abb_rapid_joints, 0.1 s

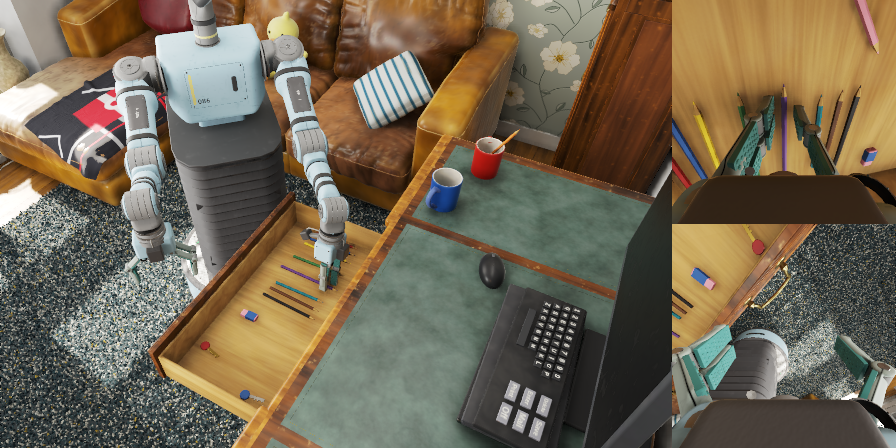R joints 69 0 45 0 -115 0, 552 -212 155, 0 0 -100, 0 -100 0, 120. L joints 59 -1 33 7 -85 45, 577 174 22, 13 -13 -98, 69 -70 19, 25. Torso joints 167. Camera 1423 -45 1139, -67 19 -72, 28 96 0
T_ROB_R: MoveAbsJ [69.4,0.0,45.3,0.0,-114.8,0.0], vmax, fine, tool0;
T_ROB_R: g_MoveTo 119.9;
T_ROB_L: MoveAbsJ [59.5,-0.8,33.5,7.1,-85.1,45.2], vmax, fine, tool0;
T_ROB_L: g_MoveTo 24.7;
Set_torso [166.7];

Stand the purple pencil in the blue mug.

T_ROB_R: MoveAbsJ [69.7,0.0,44.6,0.0,-114.4,0.0], vmax, fine, tool0;
T_ROB_L: MoveAbsJ [60.1,-0.8,30.9,7.2,-83.2,44.9], vmax, fine, tool0;
T_ROB_L: g_MoveTo 0.0;
